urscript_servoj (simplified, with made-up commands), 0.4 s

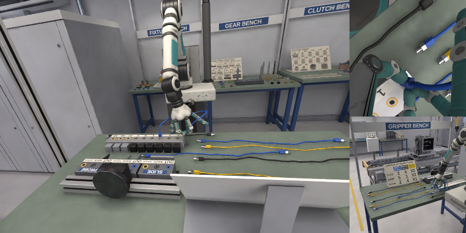R joints 3 16 132 25 35 -21, 448 40 66, 1 24 -97, 100 -6 0, 12, tips 0 -14 133, 99 -32 141, 7 12 131, -6 13 132, -89 -29 145. Torso joints 659. Base. Camera 1152 87 473, -90 -14 -41, -10 99 -11
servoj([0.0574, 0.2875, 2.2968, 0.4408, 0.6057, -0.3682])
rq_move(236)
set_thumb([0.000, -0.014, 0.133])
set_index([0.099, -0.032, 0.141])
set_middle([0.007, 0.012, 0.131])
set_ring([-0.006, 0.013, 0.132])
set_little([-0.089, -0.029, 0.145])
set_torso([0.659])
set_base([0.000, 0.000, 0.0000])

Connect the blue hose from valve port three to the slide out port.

servoj([0.0124, 0.2315, 2.2246, 0.3701, 0.7082, -0.2466])
rq_move(255)
set_thumb([0.000, -0.003, 0.124])
set_index([0.101, -0.033, 0.140])
set_middle([0.002, 0.003, 0.125])
set_ring([-0.003, 0.004, 0.125])
set_base([0.000, 0.000, 0.0006])
